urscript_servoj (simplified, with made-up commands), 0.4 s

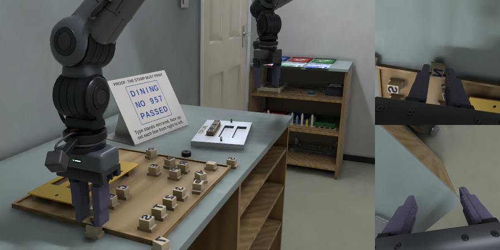R joints 33 70 -72 127 -69 -35 -7, 249 -309 113, 0 0 -100, -59 -81 0, 74. L joints 65 77 -118 71 -38 10 0, 297 650 43, 0 -1 -100, 100 0 0, 29. Torso joints 579. Base. Camera -116 1145 382, 41 -87 -28, -91 -42 -1
right: servoj([0.5774, 1.2259, -1.2574, 2.2151, -1.2038, -0.6149, -0.1253])
right: rq_move(54)
left: servoj([1.1283, 1.3506, -2.0600, 1.2441, -0.6562, 0.1744, 0.0027])
left: rq_move(177)
set_torso([0.579])
set_base([0.000, 0.000, 0.0000])

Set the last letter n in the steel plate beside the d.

left: servoj([1.0871, 1.3141, -2.0625, 1.1977, -0.6157, 0.1942, 0.0160])
set_base([0.000, 0.000, -0.0001])
